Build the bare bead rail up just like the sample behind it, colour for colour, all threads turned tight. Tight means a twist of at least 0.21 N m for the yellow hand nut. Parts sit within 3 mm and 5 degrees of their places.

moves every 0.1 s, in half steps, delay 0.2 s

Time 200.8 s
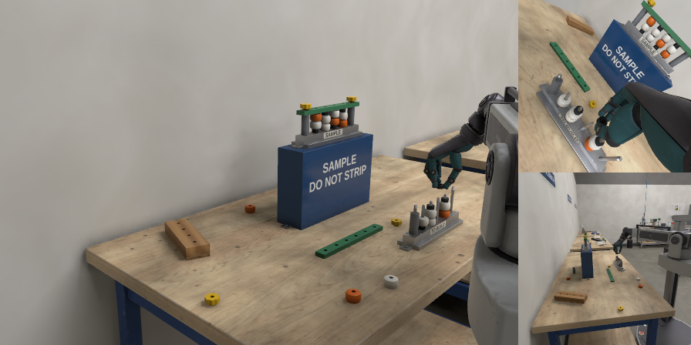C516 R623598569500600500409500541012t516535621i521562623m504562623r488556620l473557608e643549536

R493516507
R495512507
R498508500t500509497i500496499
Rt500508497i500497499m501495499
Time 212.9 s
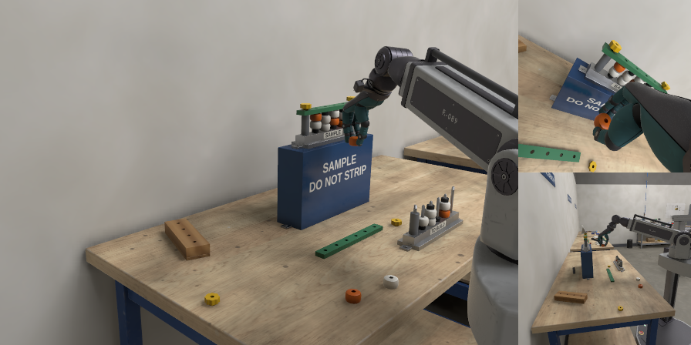C516 R567568571500600500452500588025t515527622i521567623m504568623r487562620l472564608e588524524

R592544512502472500500t500506499
R591542507500474498500t501509498
R593542498500476498500t501511497i500495499m500496499
R595542494500476498500r500499500l500499500
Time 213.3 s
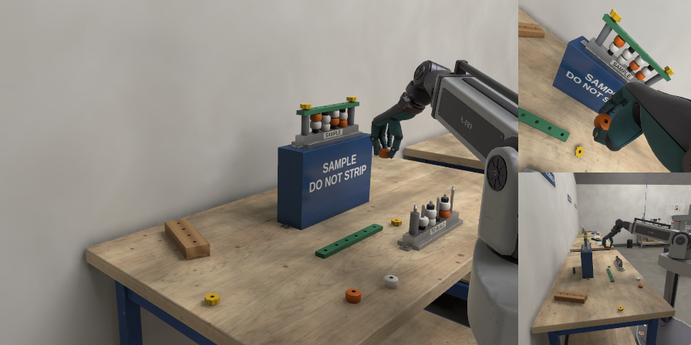C516 R588578574499600500434499575026t515526622i521567623m504568623r487562620l472564608e608532530

R594540490500476498500
R591538488500478498500
R583538486498478498500t501509498
R571536486498480498500
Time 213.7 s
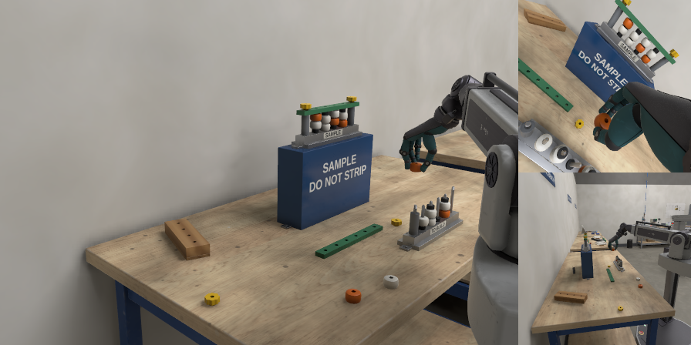C516 R610587572499600501421499562025t515527622i521567623m504568623r487561620l472563608e628539533

R547530491500484498500
R524522495500490498500
R508512498500494498500t501508498
R500502500500498498500
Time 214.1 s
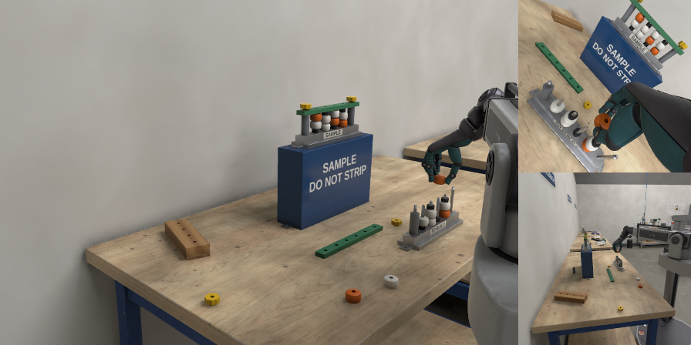C516 R623594570499600500414499551025t515527622i521567623m504568623r488561620l472563608e642545535

hold
Rt500507498
R496502499i499496499
R492516489
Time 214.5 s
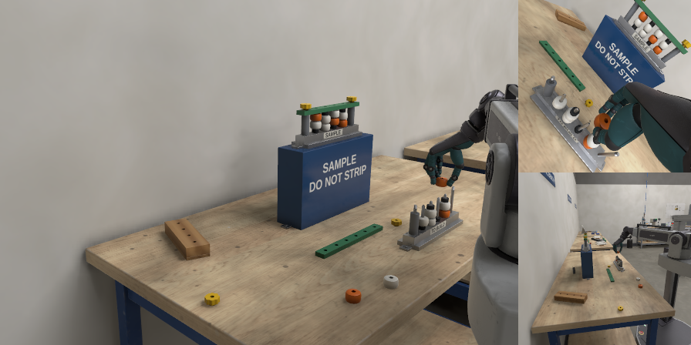C516 R624595570500600500413500549025t515527622i521567623m504568623r488561620l472563608e643546535

R490530482t501508498
R491530485t501510498i500495500
R495522495t501511497i500494499m500495498
R497516505
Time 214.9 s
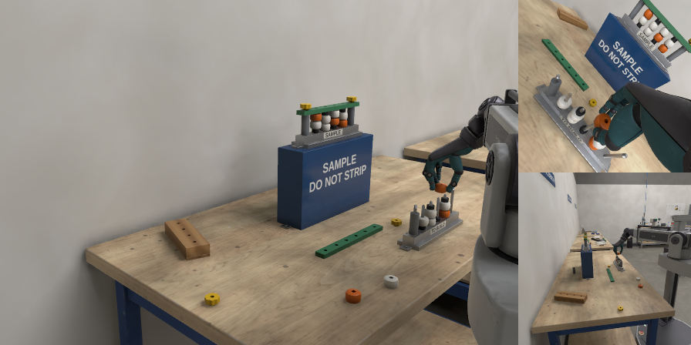C516 R623600568500600500413500549026t515527622i521567623m504567623r488561620l472563608e642549533

R496514509t500508498i500495499m500496498
R495510505t500506499i500496500
R498506498
Rm501496499
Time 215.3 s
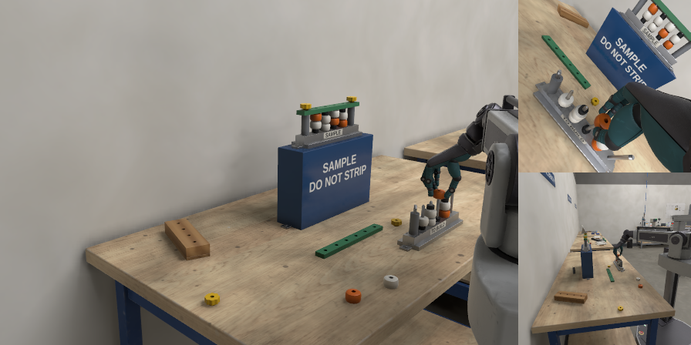C516 R623603568500600500413500549025t515527622i521567623m503567623r488561620l472563608e642553533

Rt500506498i499497499m501497499
Rt500505499i499498500m501498500
Rt500504499i499499500
R498502500t501503499m500499500
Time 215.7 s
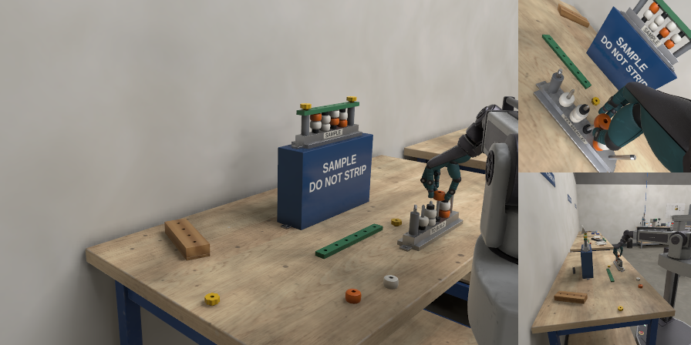C516 R623604568500600500413500549026t515526623i521566623m504567622r488561620l472563608e642553533

R498510500
R498520500i500499500
R498532500
R498540500
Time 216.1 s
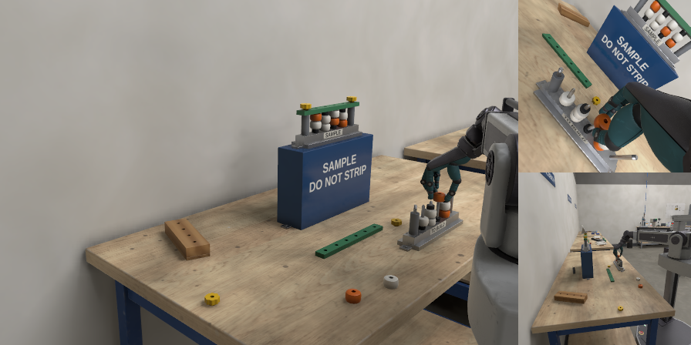C516 R623606568500600500413500549027t515526622i521567623m504568623r488561620l472563608e642554533

R498536500t500504499
R498530498t500503500
R498522498t500501500i500499500m500499500
R498516500t500499500i500501500m500501500
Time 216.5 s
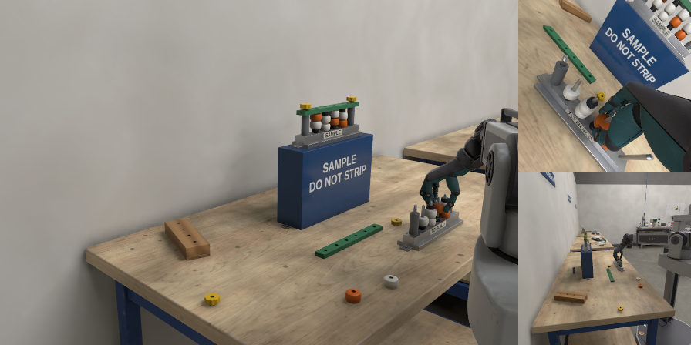C516 R623614568500600500413500549027t515526622i521567623m504568623r487561620l472563608e642560533

Rr500501500l500501500
Rt500499500i500502500m500502500r500502500l500502500
Rt500499500
Rt500497500i500503500m500503500r500504500l500504500
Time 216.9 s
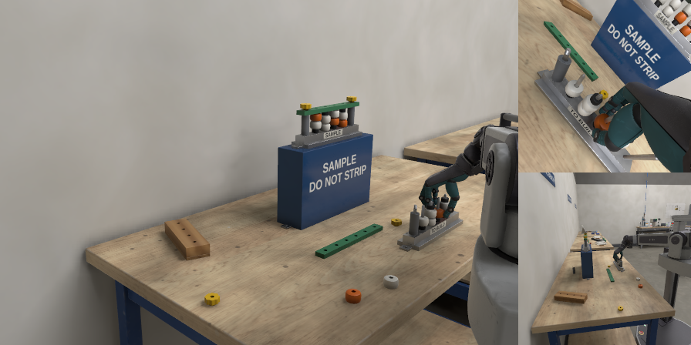C516 R623617568500600500413500549029t515524622i521568623m504569623r487562620l472563608e642563533

Rt500494500i500510500m500506500r500508500l501507500
Rt500495500i500509500r500508500l500511499
Rt500498500r500509500l500511499
Ri500501500r500506500l500507499
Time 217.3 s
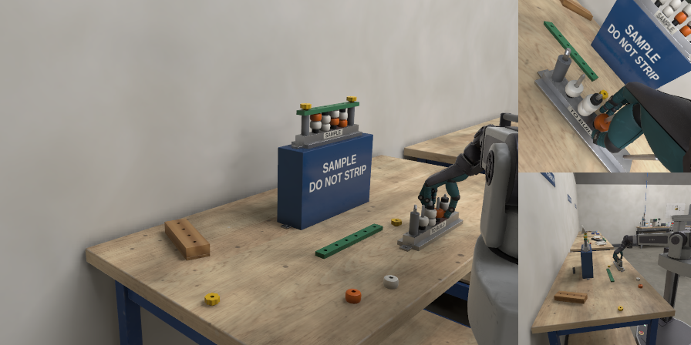C516 R623617568500600500413500549038t515521622i521574624m504573623r487568620l472569608e642563533

R498498498i500498500
R498488498
R498472500i500498499
R498448500l500499500
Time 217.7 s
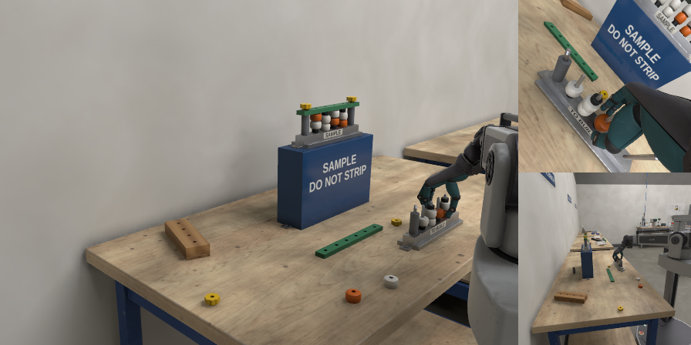C516 R623616568500600500413500549041t515520622i521577624m504575623r487575620l472577607e642563533

R498432500
R498424500
R496428501t500502500i500498500m500498500r500498500l500499501
R496442499t500505499i500499500
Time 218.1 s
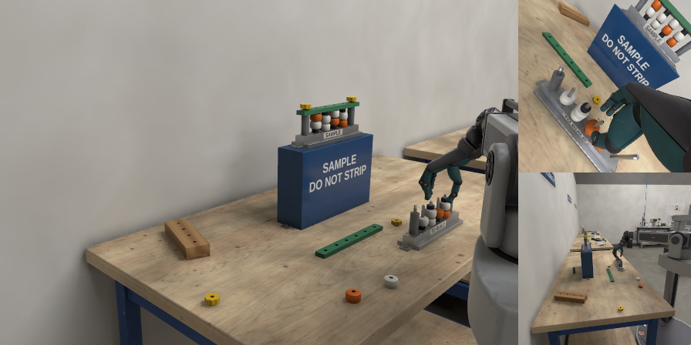C516 R623604568500600500413500549040t515520622i521575623m504575623r487575620l472576607e642555533

R498462498t501510498i500496500m500497499
R498482500t500501500i500501500m500499500
Ri500499500
Ri500501500
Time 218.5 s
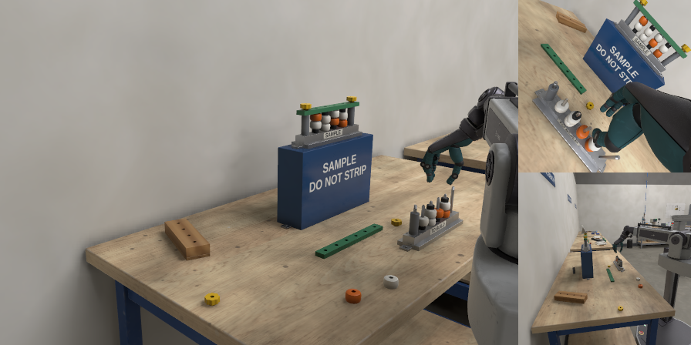C516 R623593568500600500413500549032t515526621i521573623m504573623r487573620l472576608e642545533

R498500500
Rt500499500
B500504498
B501511493
B501518488
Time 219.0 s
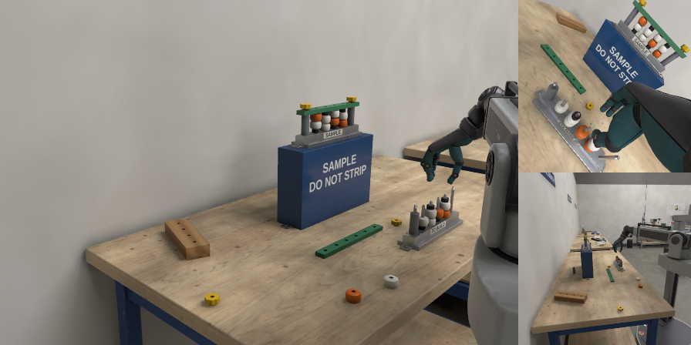C516 R623593568500600500413500549036t515523622i521573623m504573623r487573620l472576608e642544533

B502525483
B503532479
B503539475
B503546471
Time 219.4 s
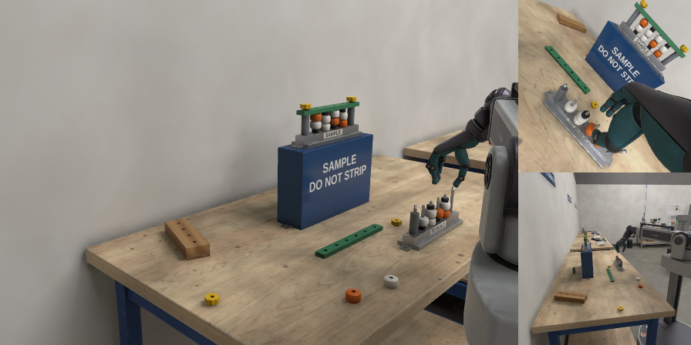C516 R624593560500600500415500553036t515522622i521573623m504573623r487573620l472576608e642544526

B504551466
B505556463
B506560461
B507564458
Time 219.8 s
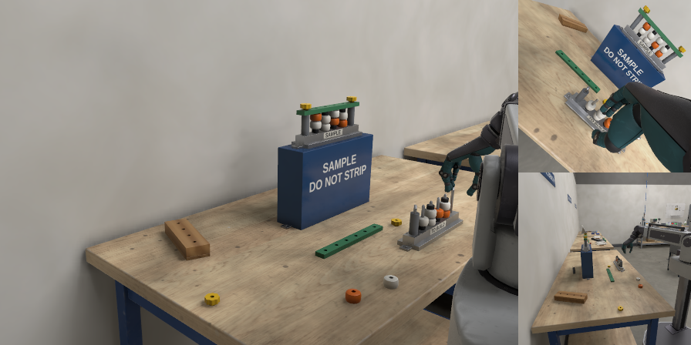C516 R626593542500600500421500561036t515522622i521573623m504573623r487573620l472576608e640544507

B507567456
B506569455
B507569455
B507570454
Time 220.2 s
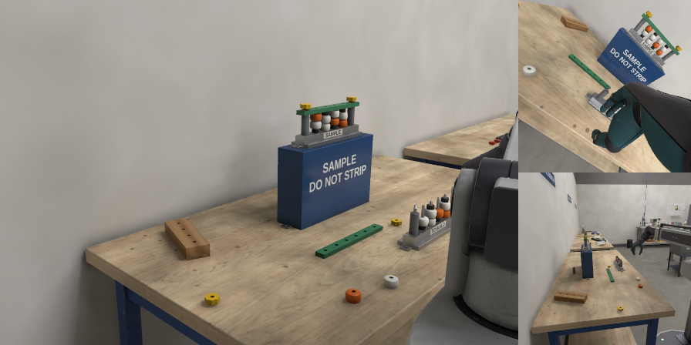C516 R625593516500600500429500571036t515522622i521573623m504573623r487573620l472576608e635544481

B507570454
B507570454
B507567456
B506564458
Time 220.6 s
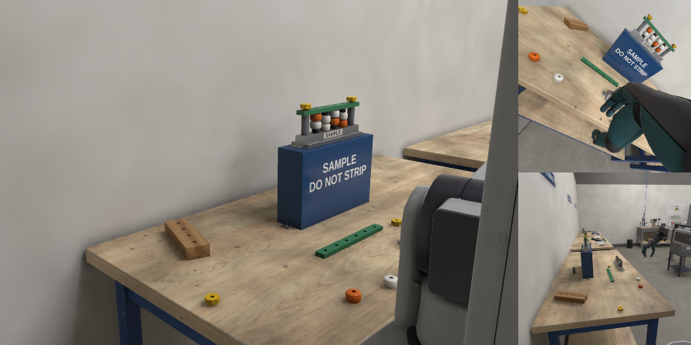C516 R621593489500600500440500580036t515522622i521573623m504573623r487573620l472576608e626544453

B505560460
B505557463
B505551467
B504545470
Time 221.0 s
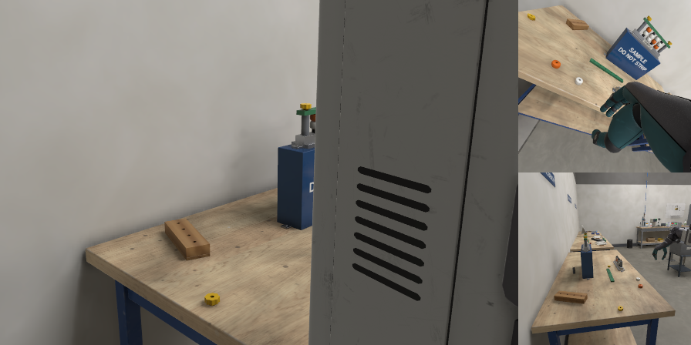C516 R614593465500600500450500587036t515522622i521573623m504573623r487573620l472576608e614544428

B503539474
B502533479
B502526483
B502519487
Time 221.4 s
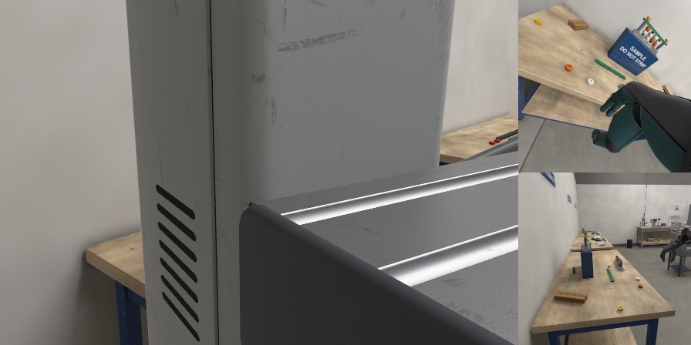C516 R608593451500600500458500591036t515522622i521573623m504573623r487573620l472576608e604544412

B501512492
hold
B504503497
B510507492
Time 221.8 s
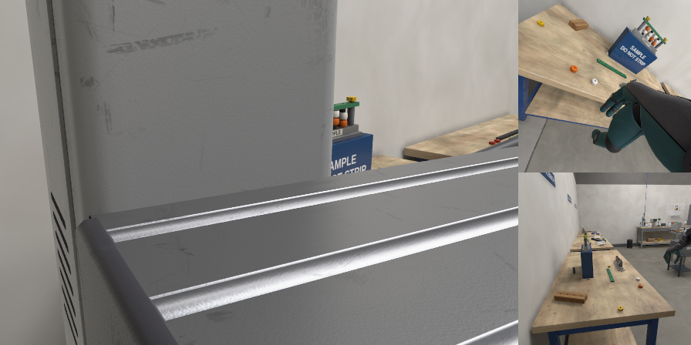C516 R605593444500600500461500592036t515522622i521573623m504573623r487573620l472576608e599544405

B517512486
B524517481
B531521477
B536525472
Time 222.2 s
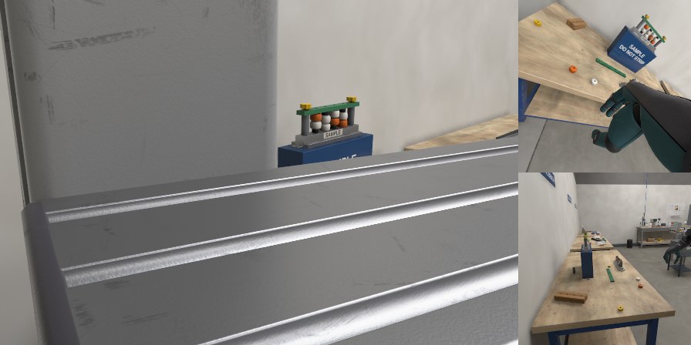C516 R603593445500600500464500593036t515522622i521573623m504573623r487573620l472576608e596544405

B541529467
B546532464
B550534462
B554536458
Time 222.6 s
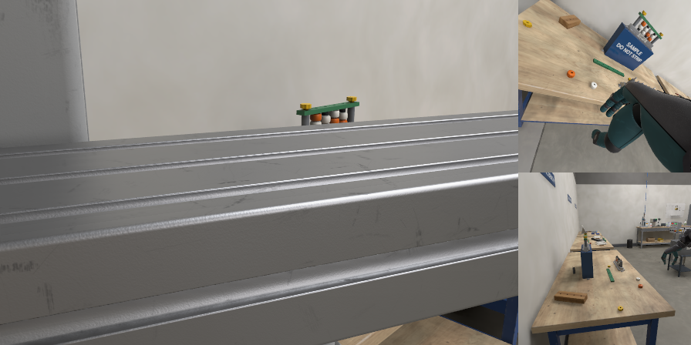C516 R595593447500600500473500596036t515522622i521573623m504573623r487573620l472576608e585544408

B556537456
B556538456
B558539455
B557539455
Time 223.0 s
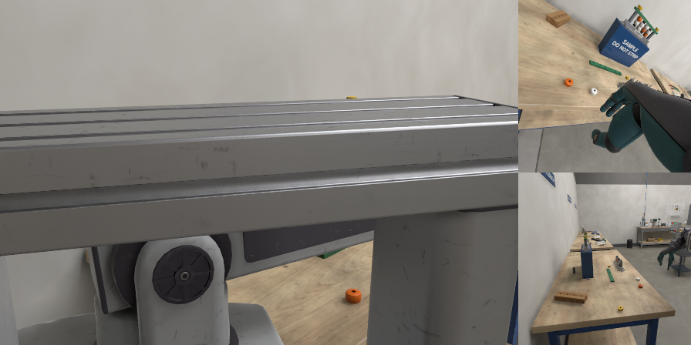C516 R585593450500600500484500599036t515522622i521573623m504573623r487573620l472576608e570544413

B556538456
B554536458
B551534460
B547532463
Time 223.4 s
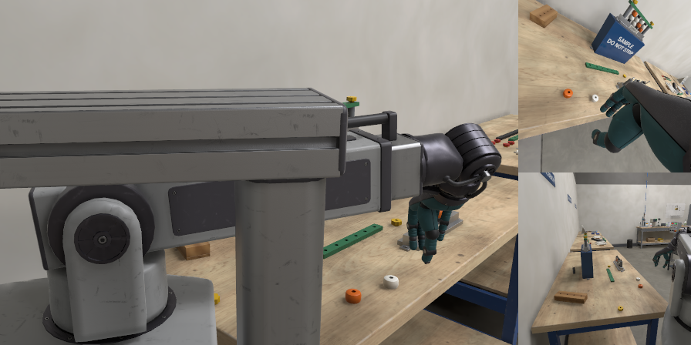C516 R574593456500600500498500600036t515522622i521573623m504573623r487573620l472576608e554544421

B542529467
B537526471
B532522475
B525517480
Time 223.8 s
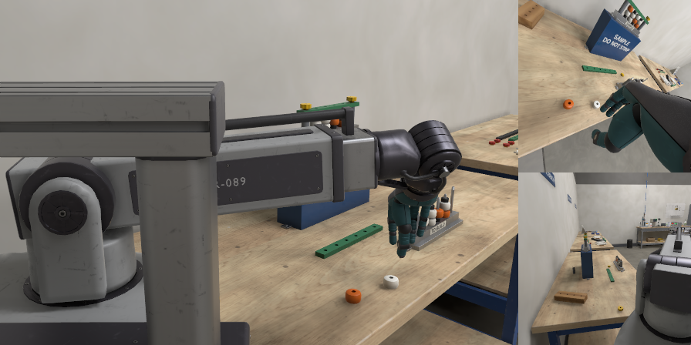C516 R565593462500600500510500599036t515522622i521573623m504573623r487573620l472576608e542544429

B518513485
B511509491
B505504496
hold
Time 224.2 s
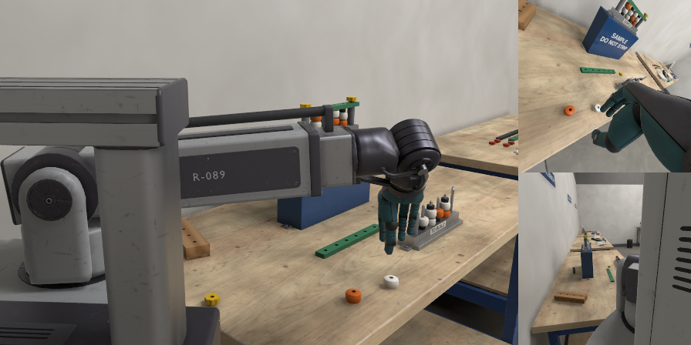C516 R562593465500600500515500599036t515522622i521573623m504573623r487573620l472576608e536544434

hold
hold
hold
R496490511500502500500
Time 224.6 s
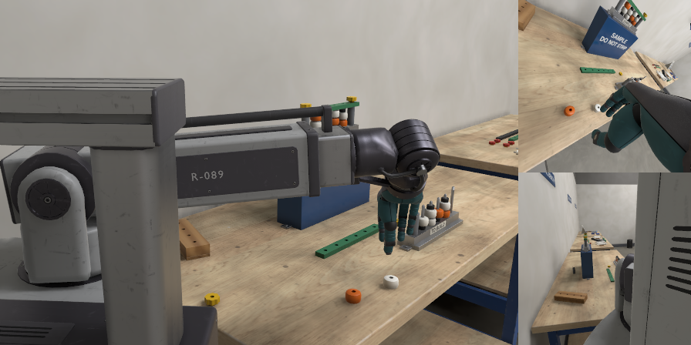C516 R561593465500600500516500599036t515522622i521573623m504573623r487573620l472576608e535544435

R494478522500506500500
R487474549500510500500
R481474577500512500500
R476478594500512500500
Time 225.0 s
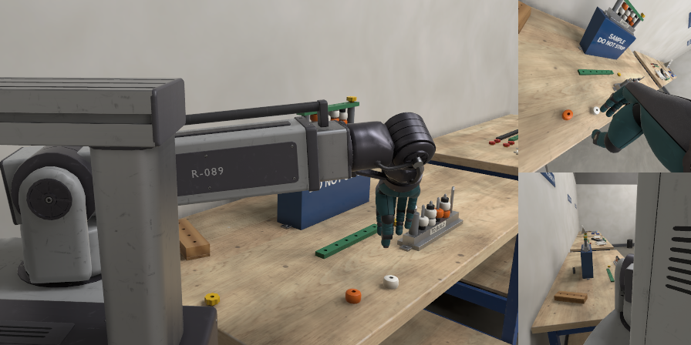C516 R561590468500600500519500598036t515522622i521573623m504573623r487573620l472576608e534543437

R471482603500514500500
R468486608502516500500
R466490609502516500500
R464494607502516498500
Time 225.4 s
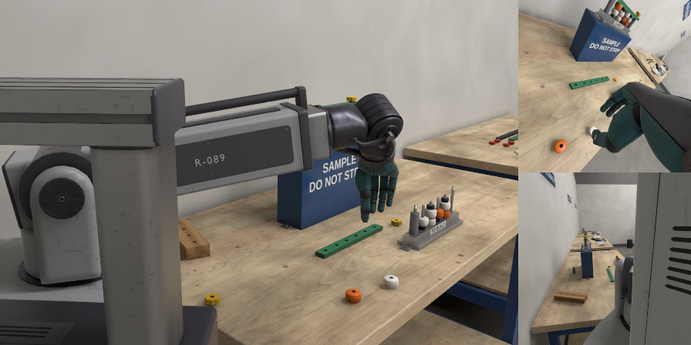C516 R555586489500600499529501596036t515522622i521573623m504573623r487573620l472576608e528539452

R462496605502518498500
R457496604502518500500
R455496605502518500500
R451494601502520500500
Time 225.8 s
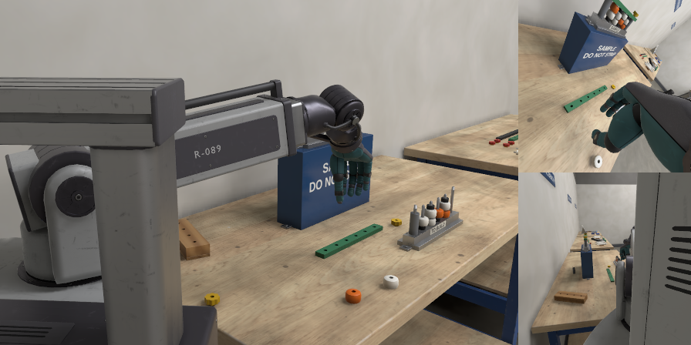C516 R547584512500600499541500591036t515522622i521573623m504573623r487573620l472576608e518538471

R446492598502520500500
R444488597500518500500
R441486595500516500500
R439484592502514500500
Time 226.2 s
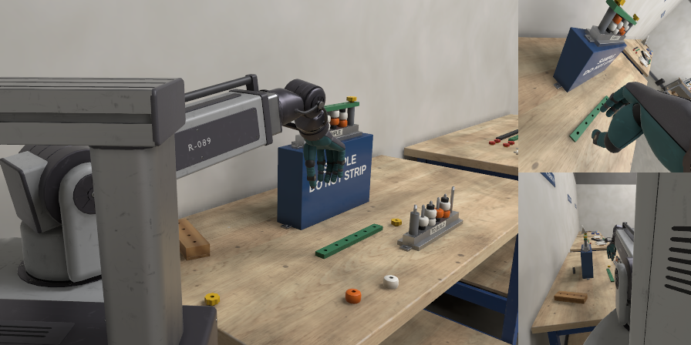C516 R537583531500600500553500585036t515522622i521573623m504573623r487573620l472576608e507537490

R439480592502514500500
R439478592502514502500
R439478592500514502500
R441480593500512500500
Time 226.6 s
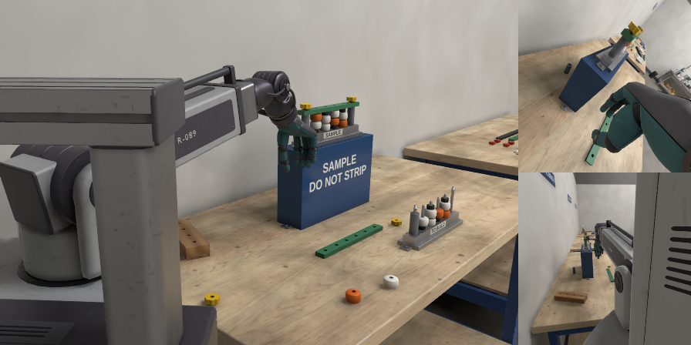C516 R522579554501600500564500577036t515522622i521573623m504573623r487573620l472576608e494533508

R443482595500512500500
R450486598502514502500
R457492600502514502500
R469506604500514500500
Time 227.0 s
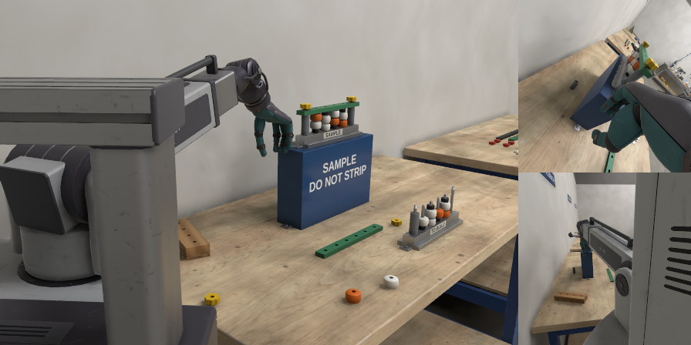C516 R509574574500600499571500570036t515522622i521573623m504573623r487573620l472576608e483529527

R486520607500516500500
R509538600502516500500
R530550588502514500500
R545562575500514500500
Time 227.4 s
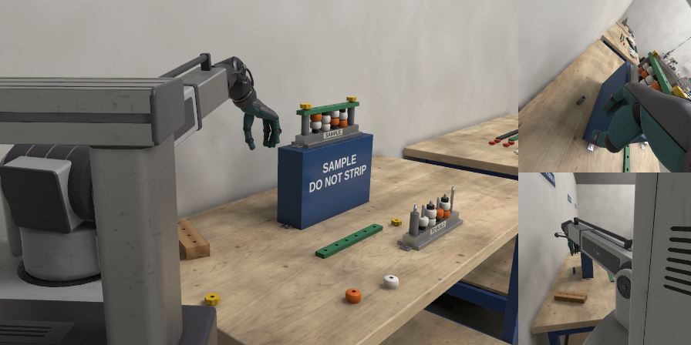C516 R504577597500600499579500561036t515522622i521573623m504573623r487573620l472576608e476529551

R558570566500514500500
R564572557502512500500
R567574548502512500500
R563574539502512500500
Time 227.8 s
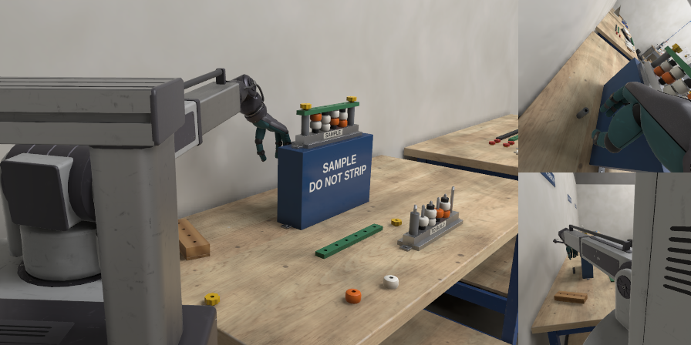C516 R514591613500600499585501552036t515522622i521573623m504573623r487573620l472576608e483540571

R557568532502510500500
R540550519500508500500
R522532508500506500500
R509514502
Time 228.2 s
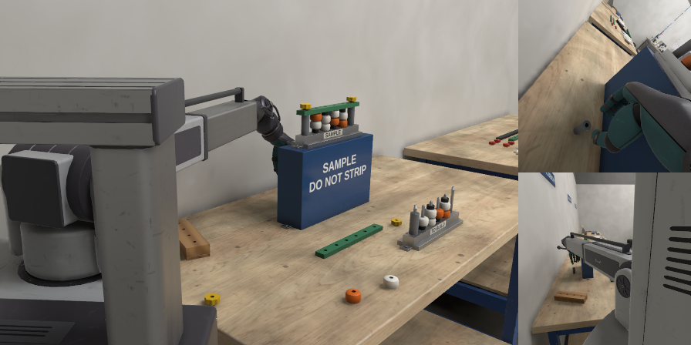C516 R526606622500600500589501545036t515522622i521573623m504573623r487573620l472576608e494553582

R504506499
hold
R500500500
hold
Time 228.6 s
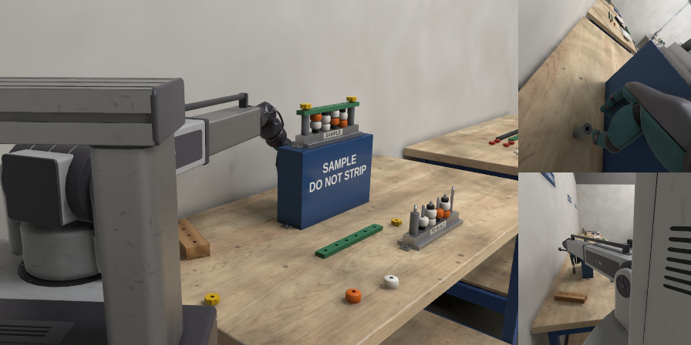C516 R528609622500600500590500543036t515522622i521573623m504573623r487573620l472576608e496557584

hold
hold
R502500498
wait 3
R493506504
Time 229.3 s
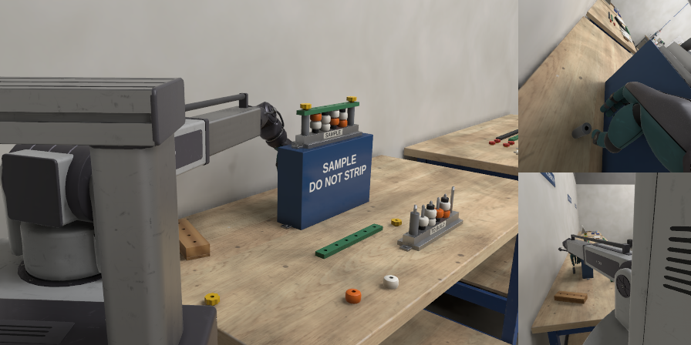C516 R528609622500600500590500543036t515522622i521573623m504573623r487573620l472576608e496558583

R485514505
R479522506
R477528507
R485530505
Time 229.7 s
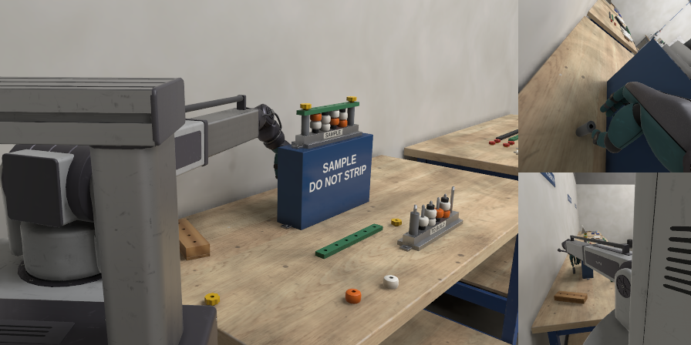C516 R526611623500600500590500543036t515522622i521573623m504573623r487573620l472576608e495559584

R493530504t500502500i500499500m500498500r500497500l500498500
R498524502t500506500i500496500m500494500r500494500l500495500
R500518500t500509500i500492500m500491500r500491500l500492500
Rt500505500i500490500m500494500r500494500
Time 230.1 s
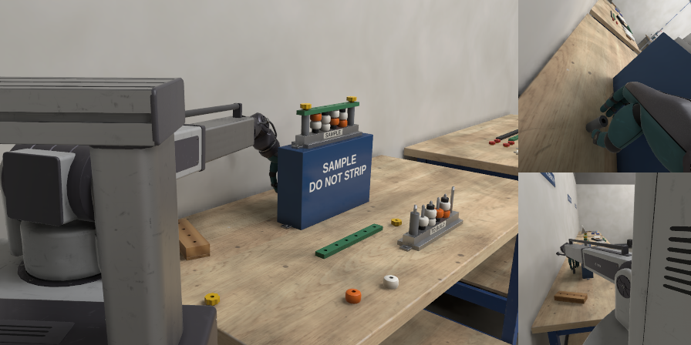C516 R523618624500600500590500543035t515523622i521573623m504572623r487572620l472574608e492564585

Rt500505500i500494500m500494500r500494500l500494500
Rt500504500i500495500m500496500l500495500
Rt500503499i500499500m500498500
Rt501508497i500496499m500497499r500495500l500495500
